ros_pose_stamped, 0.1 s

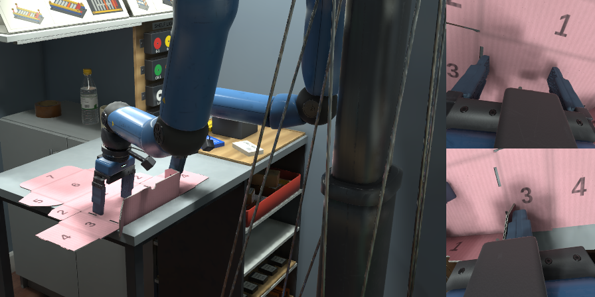R 434 -141 35, 20 13 -97, -1 -99 -14, 0. L 492 32 16, 14 1 -99, 4 -100 0, 94. Base. Camera -445 995 627, 51 -79 -33, -84 -54 2
right_pose: {position: {x: 0.4335, y: -0.1409, z: 0.0354}, orientation: {x: -0.993, y: 0.012, z: -0.098, w: 0.068}}
right_gripper: {position: 0.0000}
left_pose: {position: {x: 0.4917, y: 0.0318, z: 0.0165}, orientation: {x: -0.997, y: -0.022, z: -0.071, w: 0.001}}
left_gripper: {position: 0.0938}
base: {forward: 0.0000, left: 0.0000, turn_left: 0.000}

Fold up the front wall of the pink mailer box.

right_pose: {position: {x: 0.4436, y: -0.1113, z: 0.0341}, orientation: {x: -0.995, y: 0.009, z: -0.070, w: 0.069}}
left_pose: {position: {x: 0.4896, y: 0.0344, z: 0.0053}, orientation: {x: -0.997, y: -0.023, z: -0.069, w: 0.001}}
left_gripper: {position: 0.0940}
